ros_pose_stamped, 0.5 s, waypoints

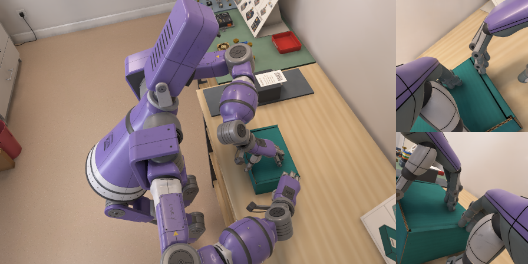R 417 -255 930, 7 46 -88, 65 66 39, 52, tips 15 13 125, 21 80 126, 4 80 125, -12 81 122. L 387 -170 945, -1 0 -100, -100 -1 1, 96, tips 15 11 123, 21 -103 125, 4 -107 125, -12 -106 121. Base. Camera 159 -756 1898, 3 64 -77, 98 -16 -10
right_pose: {position: {x: 0.4172, y: -0.2546, z: 0.9299}, orientation: {x: -0.342, y: -0.908, z: -0.235, w: 0.052}}
right_gripper: {position: 0.0517}
right_thumb: {thumb_x: 0.0150, thumb_y: 0.0134, thumb_z: 0.1246}
right_index: {index_x: 0.0212, index_y: 0.0801, index_z: 0.1256}
right_middle: {middle_x: 0.0037, middle_y: 0.0801, middle_z: 0.1251}
right_ring: {ring_x: -0.0125, ring_y: 0.0815, ring_z: 0.1219}
left_pose: {position: {x: 0.3866, y: -0.1703, z: 0.9450}, orientation: {x: 0.711, y: -0.703, z: -0.002, w: 0.003}}
left_gripper: {position: 0.0960}
left_thumb: {thumb_x: 0.0150, thumb_y: 0.0109, thumb_z: 0.1234}
left_index: {index_x: 0.0211, index_y: -0.1028, index_z: 0.1252}
left_middle: {middle_x: 0.0040, middle_y: -0.1072, middle_z: 0.1251}
left_ring: {ring_x: -0.0123, ring_y: -0.1060, ring_z: 0.1212}
base: {forward: 0.0000, left: 0.0000, turn_left: 0.000}

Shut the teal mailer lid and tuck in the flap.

right_pose: {position: {x: 0.4239, y: -0.2463, z: 0.9516}, orientation: {x: -0.323, y: -0.926, z: -0.187, w: 0.063}}
right_gripper: {position: 0.0296}
right_thumb: {thumb_x: 0.0150, thumb_y: 0.0259, thumb_z: 0.1246}
right_index: {index_x: 0.0211, index_y: 0.0679, index_z: 0.1252}
right_middle: {middle_x: 0.0037, middle_y: 0.0675, middle_z: 0.1251}
right_ring: {ring_x: -0.0125, ring_y: 0.0688, ring_z: 0.1219}
left_pose: {position: {x: 0.4059, y: -0.1269, z: 1.0025}, orientation: {x: 0.713, y: -0.699, z: -0.034, w: 0.032}}
left_gripper: {position: 0.0657}
left_thumb: {thumb_x: 0.0152, thumb_y: -0.0071, thumb_z: 0.1244}
left_index: {index_x: 0.0209, index_y: -0.0858, index_z: 0.1251}
left_middle: {middle_x: 0.0041, middle_y: -0.0851, middle_z: 0.1255}
left_ring: {ring_x: -0.0123, ring_y: -0.0837, ring_z: 0.1212}
base: {forward: -0.0007, left: -0.0010, turn_left: 0.000}
